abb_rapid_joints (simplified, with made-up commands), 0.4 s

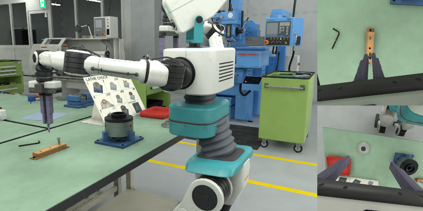R joints 144 55 -101 107 -49 112 -122, 325 -259 1172, 0 0 -100, 0 100 0, 128. L joints 101 39 -100 62 -81 92 -56, 581 322 940, -1 0 -100, -98 -19 1, 12. Torso joints 323. Base. Camera -457 1191 1256, 49 -85 -20, -86 -50 0
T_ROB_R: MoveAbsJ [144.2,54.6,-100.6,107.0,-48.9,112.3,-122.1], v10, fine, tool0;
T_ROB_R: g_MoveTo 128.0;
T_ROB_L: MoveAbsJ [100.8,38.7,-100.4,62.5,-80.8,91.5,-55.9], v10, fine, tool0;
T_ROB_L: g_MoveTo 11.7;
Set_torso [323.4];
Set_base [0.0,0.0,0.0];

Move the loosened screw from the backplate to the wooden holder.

T_ROB_R: MoveAbsJ [144.2,54.7,-100.6,107.1,-48.9,112.4,-122.1], v10, fine, tool0;
T_ROB_L: MoveAbsJ [96.3,39.8,-102.8,64.8,-82.1,84.1,-65.3], v150, fine, tool0;
T_ROB_L: g_MoveTo 0.0;
Set_base [-0.1,0.0,0.0];
